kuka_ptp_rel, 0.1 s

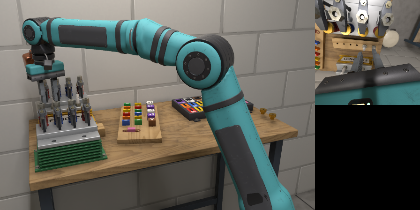R joints -33 20 70 0 90 23, 730 434 176, -1 0 -100, -17 99 0, 28. Base. Camera -335 613 531, 82 -46 -35, -49 -87 0

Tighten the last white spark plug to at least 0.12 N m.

PTP_REL {A1 -0.09, A2 0.77, A3 -0.08, A4 0.03, A5 -0.77, A6 -7.65}
